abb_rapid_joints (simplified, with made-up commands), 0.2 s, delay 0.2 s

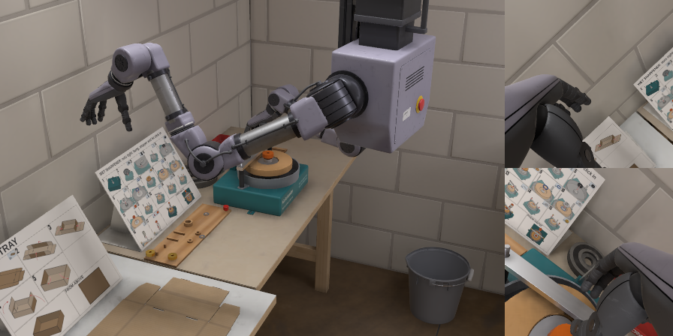R joints 22 7 90 16 -76 -12, 596 -287 204, 0 2 -100, 97 23 1, 37, tips 15 18 124, 23 70 126, 5 70 125, -11 40 64, -27 38 58. L joints 54 27 96 28 -112 3, 593 425 527, 0 0 -100, -100 0 0, 96, tips 15 12 123, 26 -105 124, 5 -106 125, -16 -106 122, -40 -102 103. Torso joints 663. Base. Camera -682 1637 1202, 51 -75 -43, -83 -56 -1
T_ROB_R: MoveAbsJ [22.0,6.7,90.0,15.6,-75.7,-12.1], v10, fine, tool0;
T_ROB_R: g_MoveTo 36.9;
T_ROB_R: Set_thumb [14.9,18.3,123.9];
T_ROB_R: Set_index [22.6,70.3,125.6];
T_ROB_R: Set_middle [5.0,70.1,125.3];
T_ROB_R: Set_ring [-11.4,40.2,64.0];
T_ROB_R: Set_little [-27.2,38.2,58.1];
T_ROB_L: MoveAbsJ [53.6,27.0,96.5,28.1,-112.3,3.2], v10, fine, tool0;
T_ROB_L: g_MoveTo 96.0;
T_ROB_L: Set_thumb [15.0,12.0,123.1];
T_ROB_L: Set_index [25.9,-105.4,124.4];
T_ROB_L: Set_middle [5.0,-106.2,125.3];
T_ROB_L: Set_ring [-16.1,-106.3,121.7];
T_ROB_L: Set_little [-39.7,-102.0,103.2];
Set_torso [663.1];
Set_base [0.0,0.0,0.0];

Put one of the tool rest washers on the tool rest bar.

T_ROB_R: MoveAbsJ [19.3,5.3,99.9,15.5,-83.4,-13.2], v200, fine, tool0;
T_ROB_R: g_MoveTo 30.7;
T_ROB_R: Set_thumb [14.9,24.2,124.0];
T_ROB_R: Set_index [22.2,70.2,125.7];
T_ROB_R: Set_middle [5.0,69.9,125.3];
T_ROB_R: Set_ring [-11.5,40.3,65.6];
T_ROB_R: Set_little [-27.1,37.7,59.8];
Set_base [-0.1,0.2,0.0];
